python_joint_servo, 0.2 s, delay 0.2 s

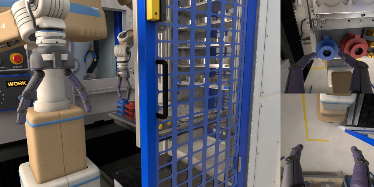R joints 22 -6 -44 93 25 -115 -70, 340 -65 184, 0 0 -100, 0 100 0, 126, tips 0 -74 146, 0 74 147. L joints -3 70 -135 121 64 -38 -121, -117 393 100, 0 0 -100, 100 0 0, 58, tips 0 38 146, 0 -37 147. Torso joints 736. Base. Camera 833 -187 304, -80 58 -17, 59 81 -2
right.servo_j([0.376, -0.112, -0.766, 1.626, 0.439, -2.013, -1.218])
right.gripper.move(0.126)
right.move_thumb(0.000, -0.074, 0.146)
right.move_index(0.000, 0.074, 0.147)
left.servo_j([-0.058, 1.218, -2.352, 2.116, 1.109, -0.667, -2.113])
left.gripper.move(0.058)
left.move_thumb(0.000, 0.038, 0.146)
left.move_index(0.000, -0.037, 0.147)
torso.move(0.736)
base.move(0.000, 0.000, 0.000)

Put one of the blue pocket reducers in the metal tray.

left.servo_j([-0.121, 1.208, -2.219, 2.056, 0.999, -0.674, -2.052])
left.move_thumb(0.000, 0.037, 0.146)
